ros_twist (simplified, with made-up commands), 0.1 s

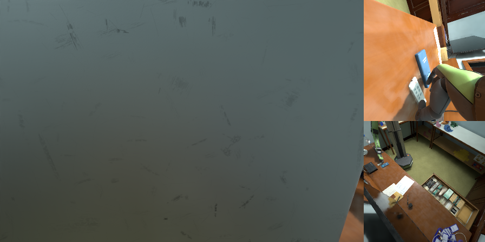R 419 -485 745, 22 -61 -76, 94 34 0, 28, tips 16 17 106, 16 77 107, 6 44 74, -10 40 66. Base. Camera -274 -3 1226, 92 -5 -39, -5 -100 0

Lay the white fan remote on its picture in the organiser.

twist: {linear: {x: -0.009, y: 0.002, z: -0.057}, angular: {x: 0.00, y: 0.00, z: 0.00}}
gripper: {position: 0.028}
thumb: {thumb_x: 0.000, thumb_y: 0.000, thumb_z: 0.000}
index: {index_x: 0.000, index_y: 0.000, index_z: 0.000}
middle: {middle_x: 0.000, middle_y: 0.000, middle_z: 0.000}
ring: {ring_x: 0.000, ring_y: 0.000, ring_z: 0.000}
cmd_vel: {linear: {x: 0.000, y: 0.000}, angular: {z: 0.00}}
